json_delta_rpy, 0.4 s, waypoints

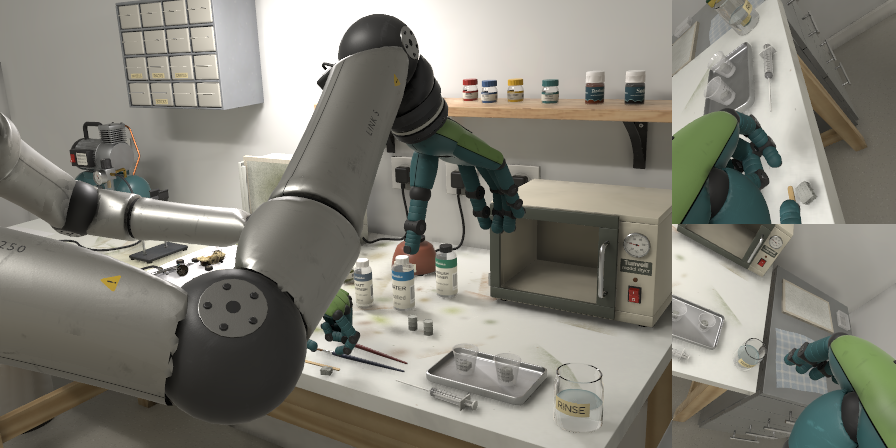R 620 0 321, 0 0 -100, 90 45 0, 96, tips 15 -12 123, 21 106 124, 4 106 125, -13 107 122, -28 104 102. L 514 333 33, 0 1 -100, -82 57 0, 19, tips 17 -23 107, 17 -70 108, 6 -44 74, -10 -40 66, -21 -39 60. Camera 385 -725 548, 14 95 -27, 98 -16 -6

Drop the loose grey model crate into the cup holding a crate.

{"right": {"position": {"x": 0.0, "y": 0.1, "z": 0.1}}, "left": {"position": {"x": -1.8, "y": 1.2, "z": -34.6}, "rotation": {"roll": 0.0, "pitch": -0.1, "yaw": 0.1}, "thumb": {"thumb_x": 0.0, "thumb_y": 0.1, "thumb_z": 0.0}, "index": {"index_x": -0.3, "index_y": -0.1, "index_z": 0.0}, "middle": {"middle_x": 0.0, "middle_y": 0.0, "middle_z": 0.1}, "ring": {"ring_x": 0.4, "ring_y": 0.2, "ring_z": -0.4}, "little": {"little_x": -0.1, "little_y": -0.5, "little_z": -0.2}}}
